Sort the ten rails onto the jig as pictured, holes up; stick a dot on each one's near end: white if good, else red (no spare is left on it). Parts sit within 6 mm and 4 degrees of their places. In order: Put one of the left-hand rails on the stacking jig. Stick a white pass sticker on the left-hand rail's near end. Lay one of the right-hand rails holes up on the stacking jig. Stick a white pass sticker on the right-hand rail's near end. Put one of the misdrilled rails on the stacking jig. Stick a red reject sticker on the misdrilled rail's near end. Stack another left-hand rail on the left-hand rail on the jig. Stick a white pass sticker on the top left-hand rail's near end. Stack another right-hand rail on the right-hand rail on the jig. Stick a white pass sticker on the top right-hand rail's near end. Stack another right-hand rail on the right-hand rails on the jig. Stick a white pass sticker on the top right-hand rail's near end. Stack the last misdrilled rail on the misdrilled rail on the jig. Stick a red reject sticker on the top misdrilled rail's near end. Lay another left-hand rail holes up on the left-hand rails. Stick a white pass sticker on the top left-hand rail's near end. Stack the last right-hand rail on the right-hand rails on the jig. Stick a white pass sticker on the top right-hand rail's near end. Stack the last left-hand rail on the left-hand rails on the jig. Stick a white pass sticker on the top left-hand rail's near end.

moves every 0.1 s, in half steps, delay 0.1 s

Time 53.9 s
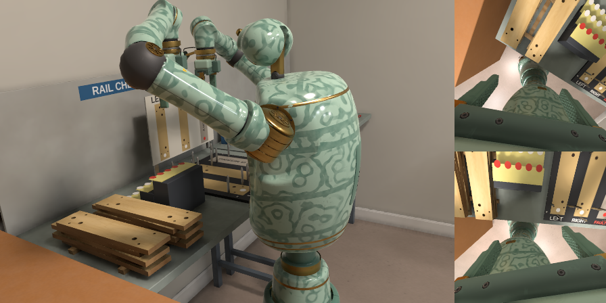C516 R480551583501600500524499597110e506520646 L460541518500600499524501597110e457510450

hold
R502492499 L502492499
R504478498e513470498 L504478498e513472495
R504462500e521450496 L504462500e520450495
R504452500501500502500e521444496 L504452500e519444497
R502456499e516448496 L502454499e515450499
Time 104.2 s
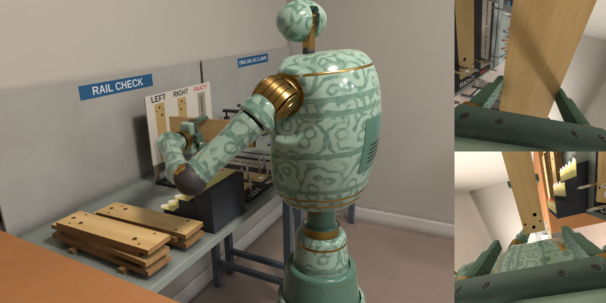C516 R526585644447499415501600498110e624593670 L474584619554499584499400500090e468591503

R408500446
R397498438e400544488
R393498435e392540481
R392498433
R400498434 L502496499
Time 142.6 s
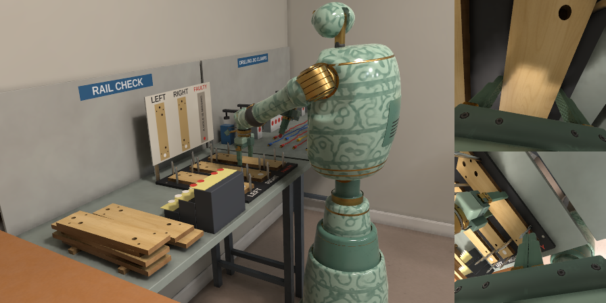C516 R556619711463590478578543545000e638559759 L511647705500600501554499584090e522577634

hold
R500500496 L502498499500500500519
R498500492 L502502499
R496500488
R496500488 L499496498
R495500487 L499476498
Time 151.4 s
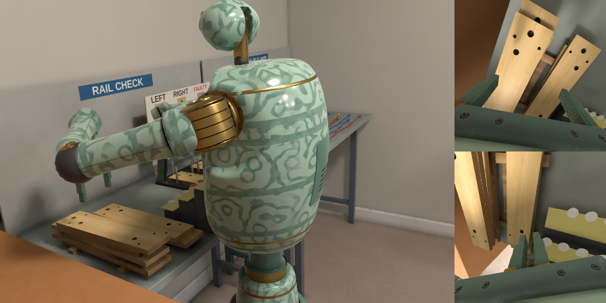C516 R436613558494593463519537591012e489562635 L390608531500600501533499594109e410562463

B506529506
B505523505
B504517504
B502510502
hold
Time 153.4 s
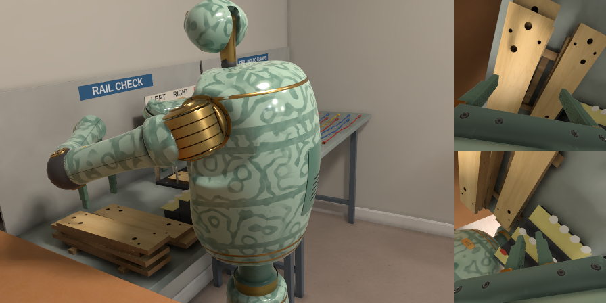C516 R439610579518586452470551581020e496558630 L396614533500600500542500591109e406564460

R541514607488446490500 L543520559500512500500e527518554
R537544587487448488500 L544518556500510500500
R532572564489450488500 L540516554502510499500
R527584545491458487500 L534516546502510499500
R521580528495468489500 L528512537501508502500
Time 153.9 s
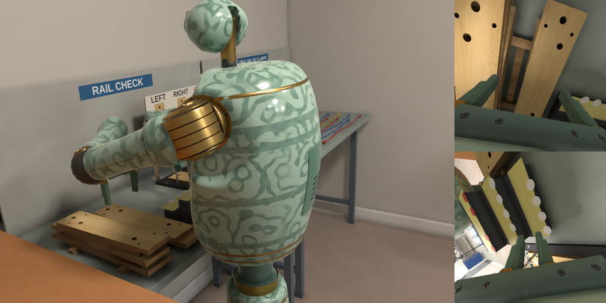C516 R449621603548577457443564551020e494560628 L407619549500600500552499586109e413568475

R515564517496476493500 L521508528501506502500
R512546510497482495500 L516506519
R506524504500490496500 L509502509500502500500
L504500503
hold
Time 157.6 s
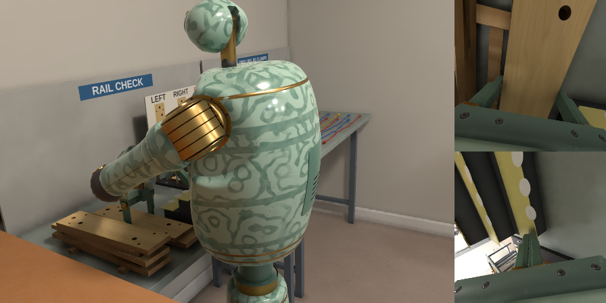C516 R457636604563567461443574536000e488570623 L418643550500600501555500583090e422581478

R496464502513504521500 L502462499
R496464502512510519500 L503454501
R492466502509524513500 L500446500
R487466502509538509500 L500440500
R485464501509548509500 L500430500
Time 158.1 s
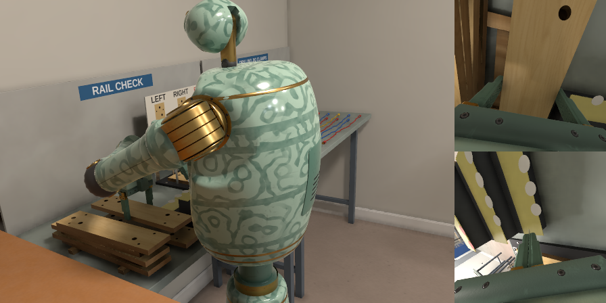C516 R455628604548580464437560549000e498564629 L418633550500600501555499583090e418576477

R483460502509554509500 L502422499
R484460504508556507500 L502424499
R482460505510558506500 L499430498
R482460505512558505500 L493442495500496500500
R483464502513556504500 L486456489500492500500e489478492
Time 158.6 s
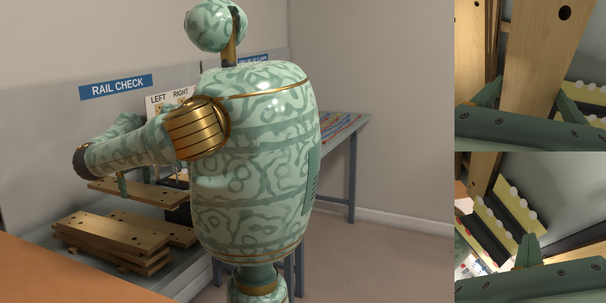C516 R450618605520587455466550580000e510557632 L418614550500600501555499583090e413565477

R481474494515554504500 L478470482500488500500
R478484487519554502500 L470480477500484500500
R478498478520554499500 L461490472500482500500
R476508470521552498500 L459496472501480502500
R478512466522548495500 L464498473501480502500
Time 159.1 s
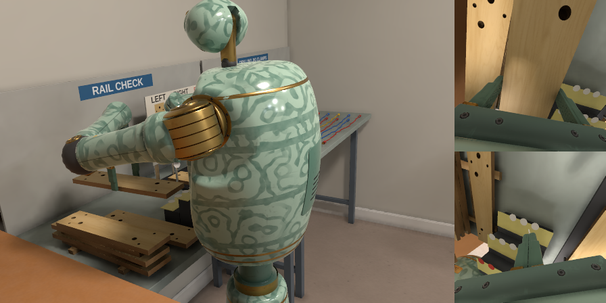C516 R444612603497594466512535593000e517552633 L411607545500600501544499590090e410561472

R482514469520542495500 L470496477500484500500
R487510478515532495500 L478496482500488500500
R492506484509522495500 L483498488500492500500
R497504490504512498500 L492498493
hold
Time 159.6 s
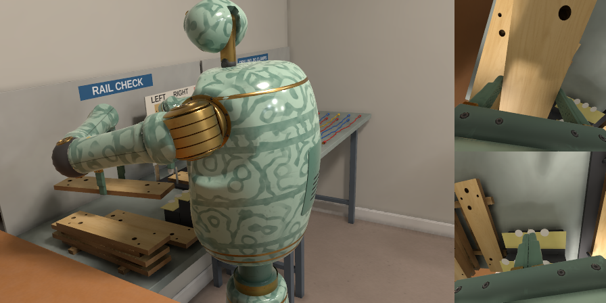C516 R440615596492598484545518587000e510554633 L403607539500600501531499595090e407560467

hold
hold
hold
B499497499
B498493497
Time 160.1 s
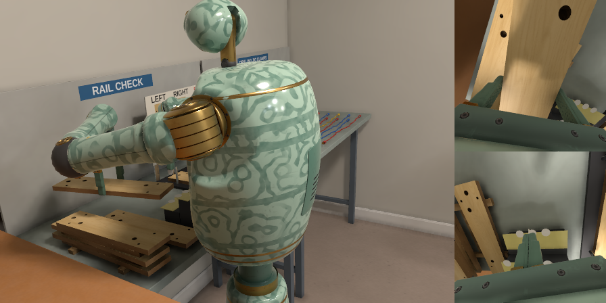C516 R440616596492598484547518587000e511554633 L402607539500600501531499595090e407560467

B497488495
R504500503500500500500 B495483493
B494478491
B492474489
B491470488
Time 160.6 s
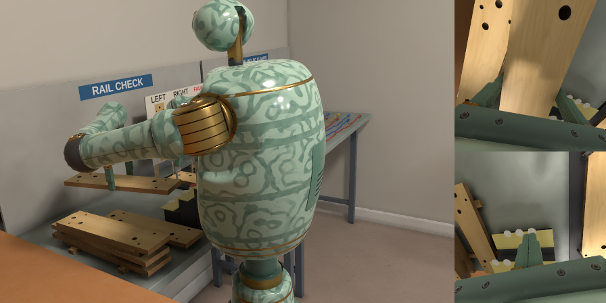C516 R447616605492598484549517586000e518555639 L409607549500600501534499594090e411560475

B490467487
B489464485
B489461484
B488458483
B487456482
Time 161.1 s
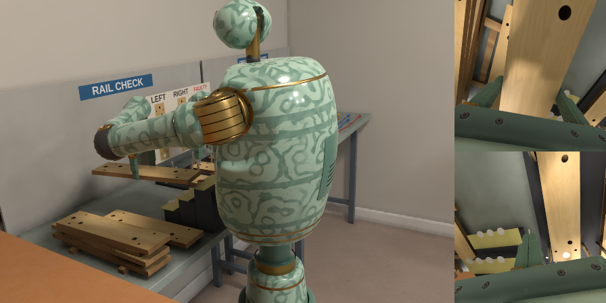C516 R466616625491598485553518583000e537554654 L424607572500600501539499592090e421560496

B487456481
B486455481
B486455482
B487456482
B487457482
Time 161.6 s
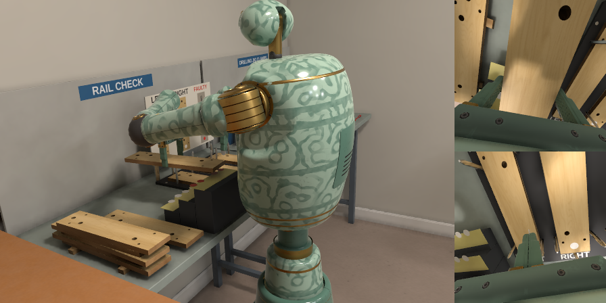C516 R490616649490598486559518579000e563554673 L445607598500600501545499589090e437560523

B488458483
B489460484
B489463485
R499498498 B490467486
B491470488
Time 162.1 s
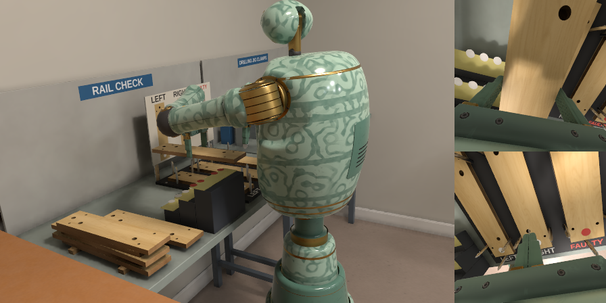C516 R513616668489598486564518575000e588554688 L465607621500600501551499586090e452560547

B492474489
B494479491
B495483493
B497488495
B498493497
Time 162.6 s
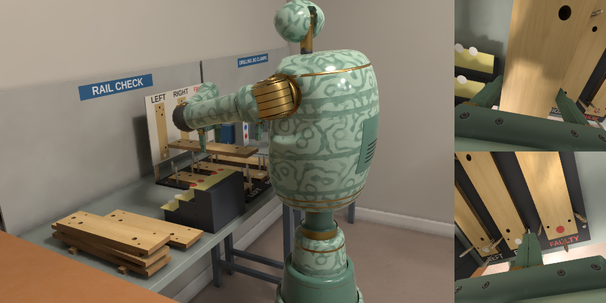C516 R527616678489598486566518573000e603554696 L477607633500600501554499584090e462560560

hold
hold
R495500485498504501500 L492518506
R491502473496508504500 L482540518
R486504462493510508500 L476556528
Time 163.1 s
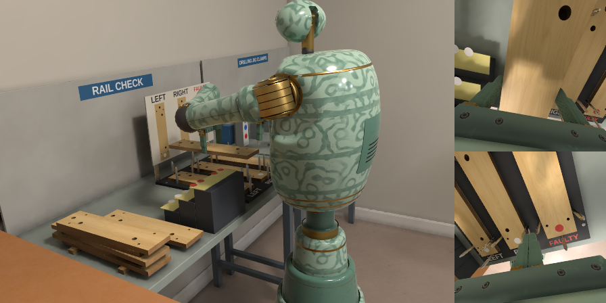C516 R527616677488598486568519571000e605555697 L476610635500600501554499584090e464561562

R483504453491512509500 L473564531
R477504440490516512500 L479570524
R473504433488518513500 L486570516
R473504429488518515500 L495568507
R475504432489518514500 L498566501
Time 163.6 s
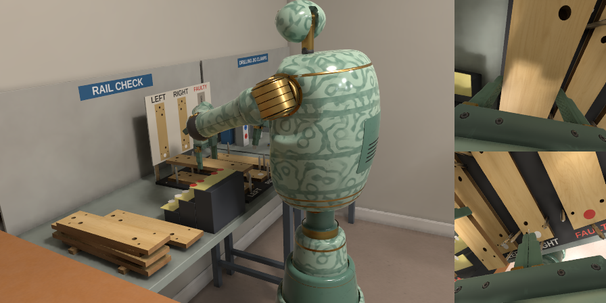C516 R520617660474594479575534557000e602559697 L470631641500600501554499584090e473572568

R477504442490516512500 L502558499
R481504454492514511500 L502548499
R486502464496510509500 L500536500
R491500473496506506500 L500524500
R495500485 L502512499
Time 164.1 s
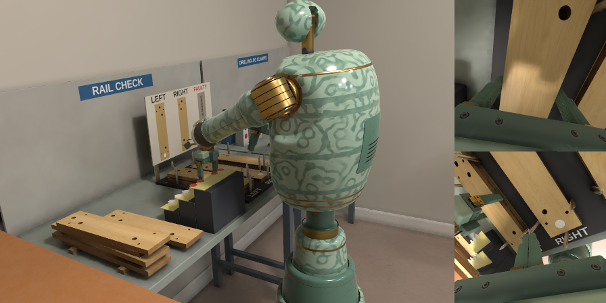C516 R515618649464590477578543546000e599563696 L470643642500600501554499584090e477576569

hold
hold
hold
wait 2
R503500501
hold
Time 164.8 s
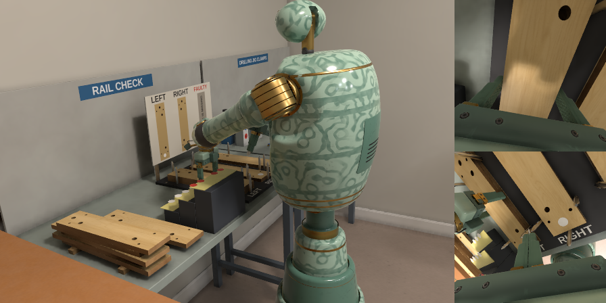C516 R515618648463590477578544545000e598564696 L470644642500600501554499584090e478577570

hold
R500498500
hold
L500496500500500500500
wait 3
R500500496 L502500499500500500519
R499500494 L502504499
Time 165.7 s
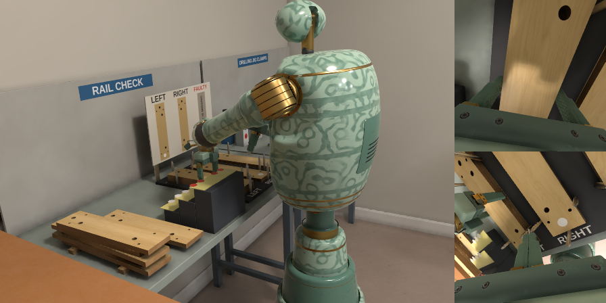C516 R515618648463590477578544545000e599564696 L470644642500600501554499584090e478577570

R497500490
R496500488 L502496499
R495500487 L502478499
R495502482 L499458498
R491502469 L497436495
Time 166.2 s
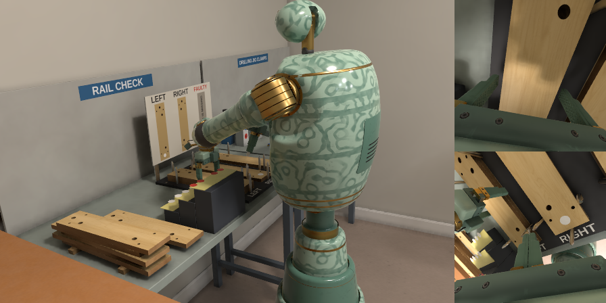C516 R514619646463590477578544545000e596565696 L470642642500600501554499584109e478576569

R483504453 L493422486
R473506429 L478422466
R468508413 L466430446
R467514412 L458436429
R469522421 L454440422
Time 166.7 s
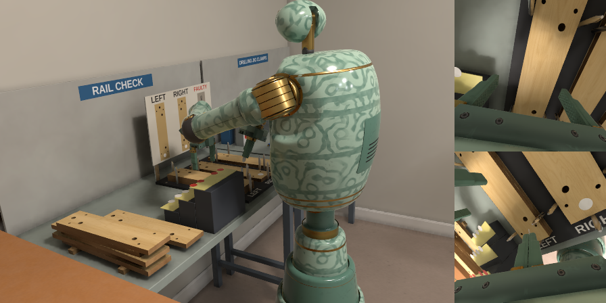C516 R509620630463590477578544545000e582572692 L466623635499600501554499584109e467570561

R475540441 L457446428
R480556461 L461454437
R487558478 L471466452
R492546488 L480476465
R498526496 L488486481
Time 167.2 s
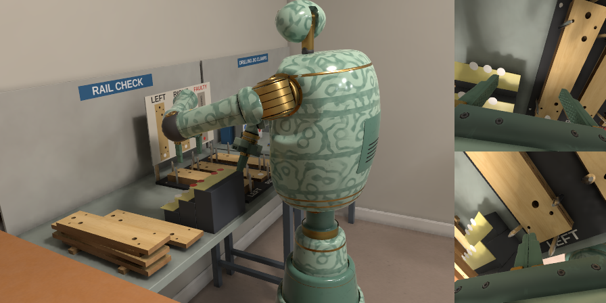C516 R502632616463590477578544545000e570583683 L455610617500600501554499584109e456563544

hold
R501500502 L500500500500500500500
hold
hold
hold
R499498498
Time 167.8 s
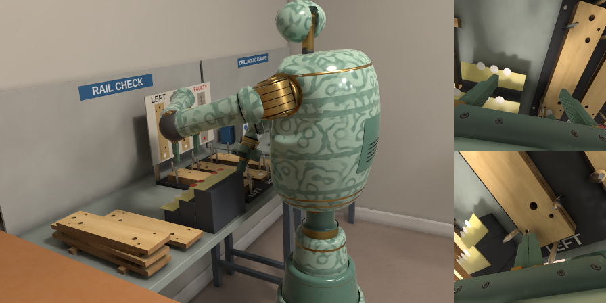C516 R501635616463590477578544545000e570585682 L454609615500600501554499584109e455562542

hold
L502498499
hold
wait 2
R500500500500500500512
hold
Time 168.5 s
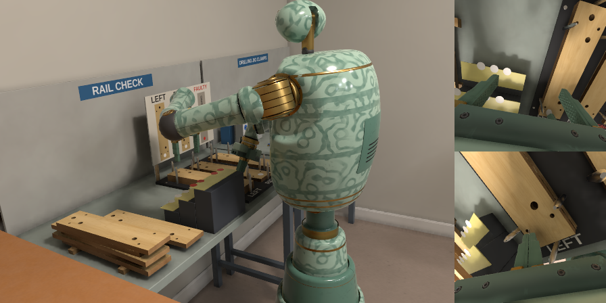C516 R501635615463590477578544545000e570585682 L454608615500600501554499584109e455562542

R502498499
hold
R505502502
R512508505
R515512508503502496500
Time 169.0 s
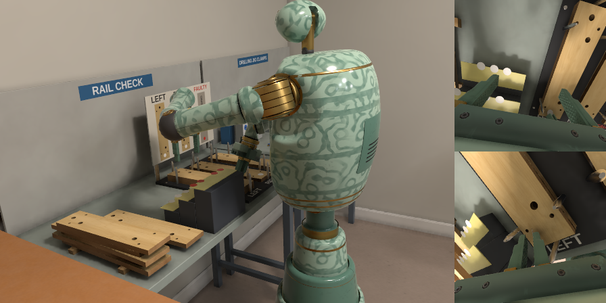C516 R501635616463590477578544545012e570585682 L454608615500600501554499584109e455562542

R515512508506502490500
R513512507512500483500
R510512506514500475500
R509512504518500469500
R505508502520500468500
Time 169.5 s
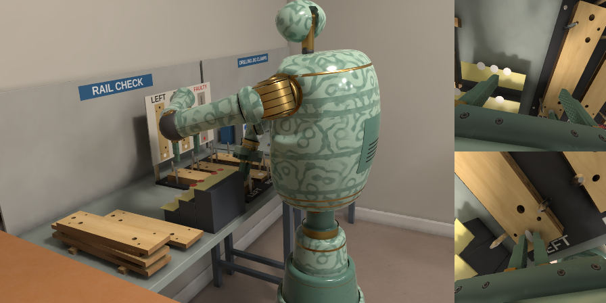C516 R505639618474595484583530547012e566584681 L454608615500600501554499584109e455562542

R505506502519500470500
R508506503514500475500
R508506503511500481500
R505508502508500485500
R503508501506500490500
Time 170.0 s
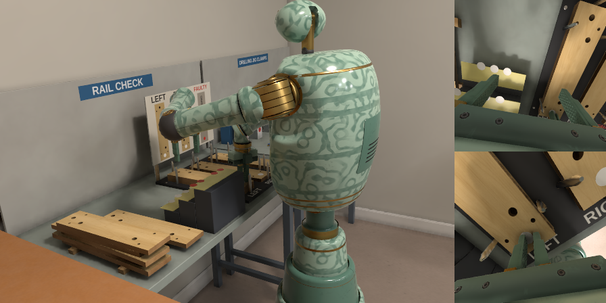C516 R507641619499600499587502550012e552579676 L454608615500600501554499584109e455562542

R503508501
hold
hold
R503506501499500498503
R503502501
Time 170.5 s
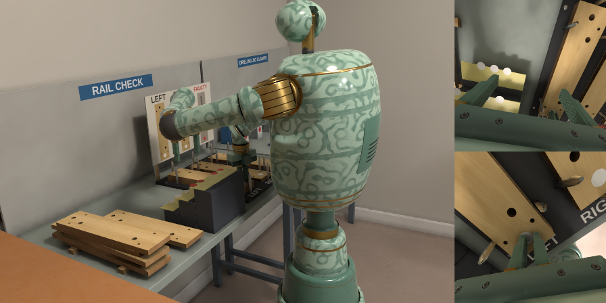C516 R507641619503600502587497550012e549579675 L454608615500600501554499584109e455562542

R503498501
R504494503
R506494504
R505498502
R503506501
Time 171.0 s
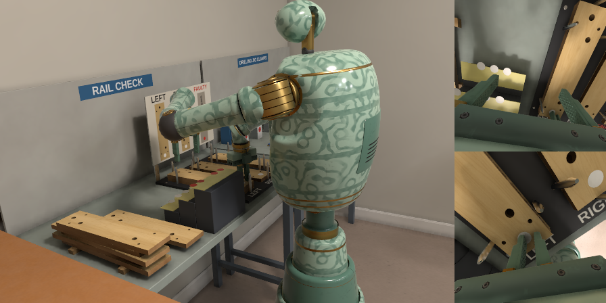C516 R508641619504600501587496550015e550578676 L454608615500600501554499584109e455562542

R502512499
R502510499
hold
hold
hold
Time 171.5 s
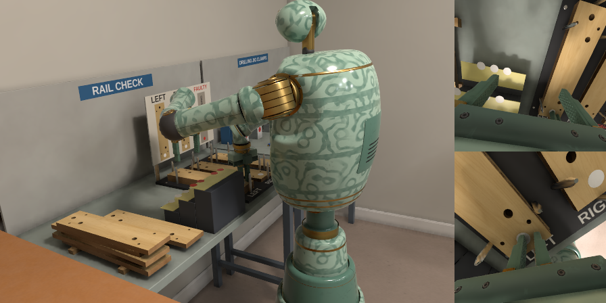C516 R508642620503600501587497550015e550578676 L454608615500600501554499584109e455562542

R502488499497498504500
R499466498494494510500
R496438497492492515500
R496422500489488519500
R496426509485478519500
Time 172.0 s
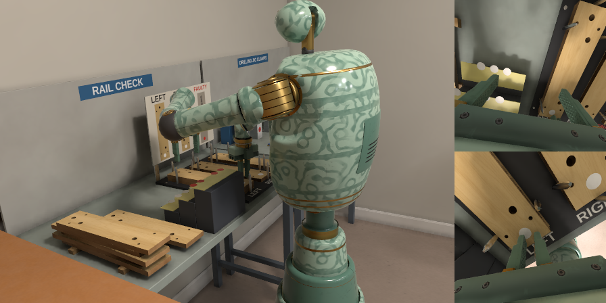C516 R507634619496600497585505553015e552575679 L454608615500600501554499584109e455562542

R496438522484468517500
R497450533484458517500
R497458539484452517500
R499464538484456513500
R499468534485462510500
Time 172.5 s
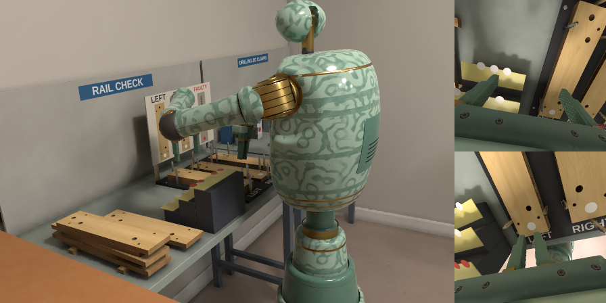C516 R506618626483596479561527575015e566570689 L454608615500600501554499584109e455562542

R499476525488470508500
R499484516491478505500
R499492507496488502500
R499496503
hold
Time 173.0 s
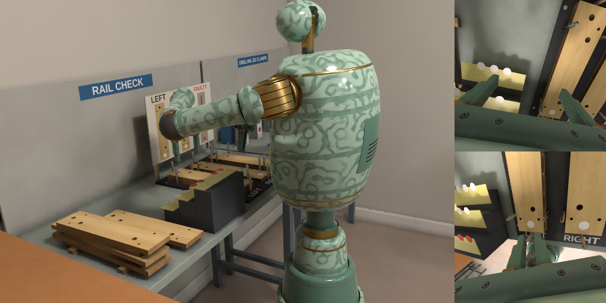C516 R506612632484592465539538584015e574569692 L454608615500600501554499584109e455562542

R502500499
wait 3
R502500499
hold
hold
R500500500
hold
B501502501
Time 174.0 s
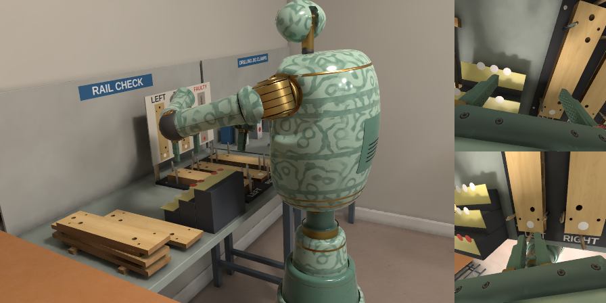C516 R506613632484593466539538584015e574569692 L454608615500600501554499584109e455562542

B503509504
B505519508
B507529512
B510538516
L498500496 B512546519
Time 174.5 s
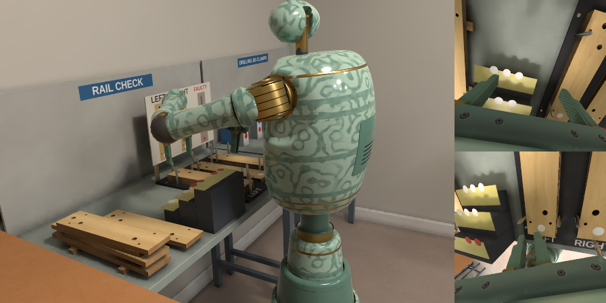C516 R497613624485593465537538585015e565569687 L445608605500600501552499586109e449562534

B514553522
B515558525
B516562527
B517565527
B517565527
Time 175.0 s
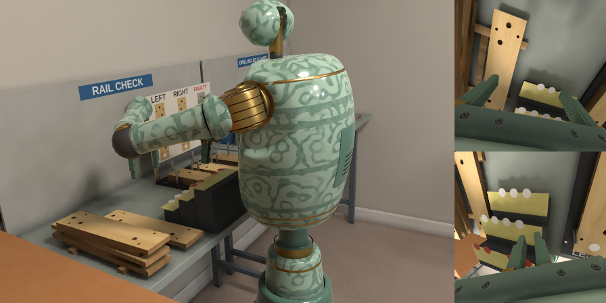C516 R468613594489593464529538588015e532569665 L419608571500600501544499590109e430562503

B516563527
B515560526
B515556524
B514552522
B512545519
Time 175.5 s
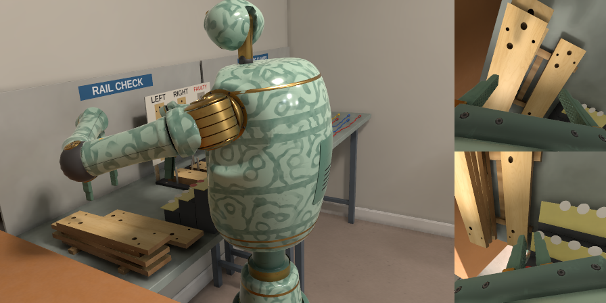C516 R441613560492593463520538590015e497569636 L394608532500600501535499594109e412562465

B509536515
B507527511
B505517507
B502507503
hold
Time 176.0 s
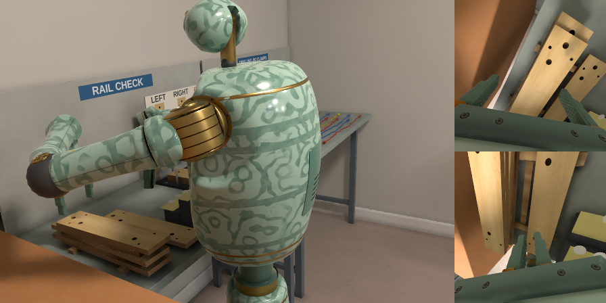C516 R429613543494593463516537591015e479569619 L383609513500600501530499595109e404562443

hold
hold
hold
hold
hold
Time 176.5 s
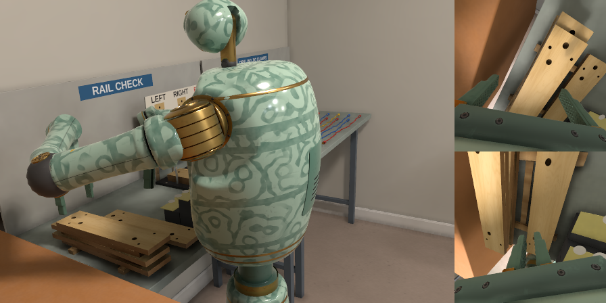C516 R430613544494593463516538591015e480569619 L384609513500600501530499595109e404562443

hold
R511498512498494501505 L505500502500502500500
R520496530496486500500 L510500502500504500500
R531494547491476500500 L513500504500506500500
R541492560489470501500 L516500505500508500500
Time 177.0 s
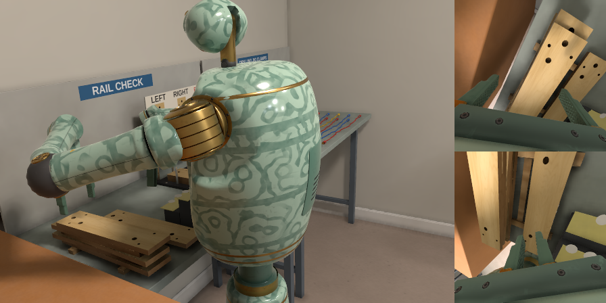C516 R433612548497592460509540591020e483568621 L385609514499600501532499595109e404562443

R550490573487464500500 L519502506500508500500
R558490585486458498500 L521502505500508500500
R562490592485452496500 L521502507500510500500
R565492593484450495500 L524502508500512500500
R559502582485448492500 L524502508500512500500
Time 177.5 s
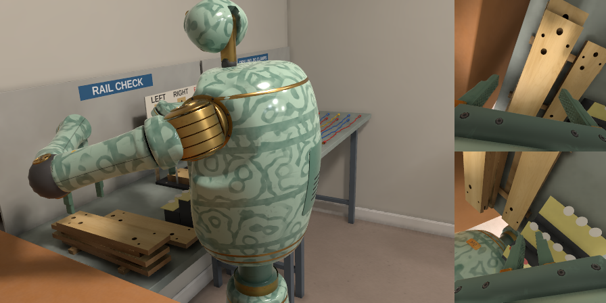C516 R447609570515585450476552582020e502562630 L391609516499600501541499591109e404563444

R550516569487446491500 L523502506500510500500
R540528552488446490500 L521502505500508500500
R530534537490448489500 L516502505500508500500
R524536526490452489500 L516500505500508500500
R520534521494456492500 L513500504499506498500
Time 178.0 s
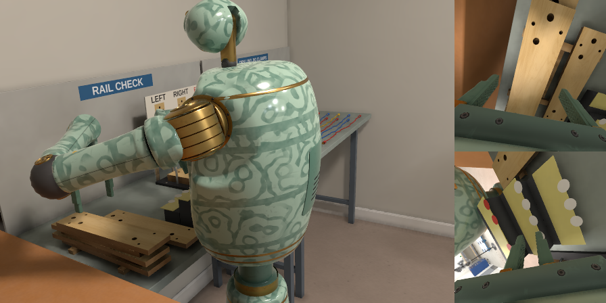C516 R459615586545576453447565554020e504562630 L396610518499600501549499587109e404564445

R513528518496466493500 L511500504499506498500
R508518512499478494500 L510500502500504500500
R504510504501488497500
R503502501500496500500
hold
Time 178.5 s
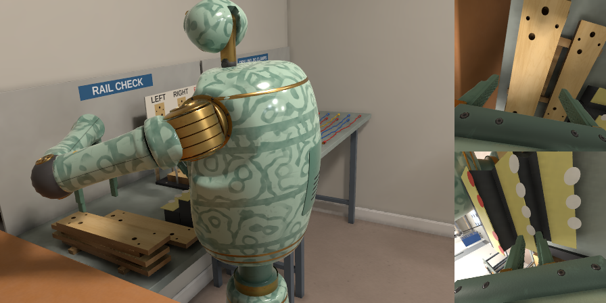C516 R461621589558572463439569539020e498566628 L398610518500600501552500586109e404564446

hold
R506510495498500496500 L513522491
R509518491496500493500 L525546483
R509520491496500493500 L529566481e517552480
R510518493496500493500 L525574483e522558482
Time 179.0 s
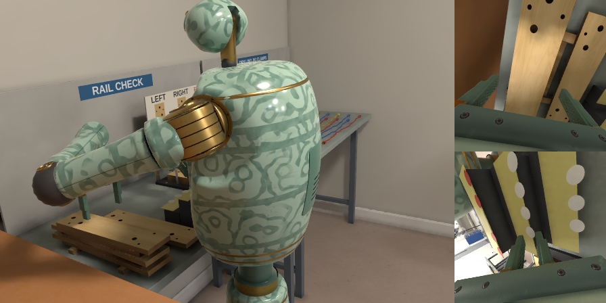C516 R463623588561569461441572538020e497567627 L402617516500600501552500586109e405567444

R513516494 L517568489e521550487
R513512494 L506554495
R510504493 L502534499
R506498495 L500514500
R505492497 L500504500
